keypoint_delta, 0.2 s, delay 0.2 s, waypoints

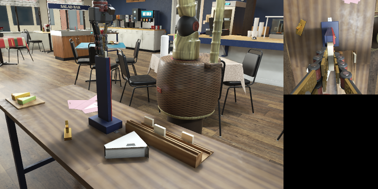R -176 132 998, 0 100 0, 70 0 72, 11. Base. Camera 511, 0 32 95, 100 -1 0

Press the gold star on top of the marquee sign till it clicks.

R498498500489500489511500511 B500500500
